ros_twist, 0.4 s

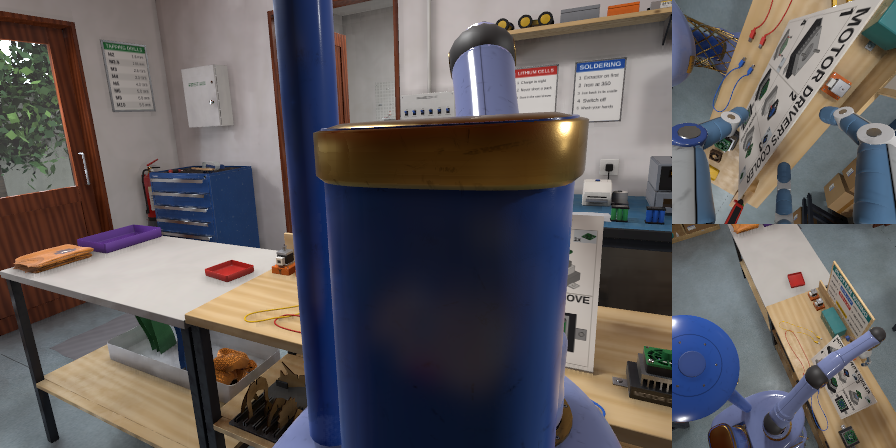R 569 126 320, -17 0 -99, 99 0 -17, 89, tips 0 -53 146, 46 26 147, -46 26 147. Base. Camera -402 -69 485, 84 49 -24, 49 -87 -6

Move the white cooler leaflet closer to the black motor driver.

twist: {linear: {x: 0.014, y: -0.034, z: -0.027}, angular: {x: 0.00, y: 0.00, z: -0.01}}
gripper: {position: 0.090}
thumb: {thumb_x: 0.000, thumb_y: 0.000, thumb_z: 0.000}
index: {index_x: 0.000, index_y: 0.000, index_z: 0.000}
middle: {middle_x: 0.000, middle_y: 0.000, middle_z: 0.000}
cmd_vel: {linear: {x: 0.000, y: 0.000}, angular: {z: 0.000}}
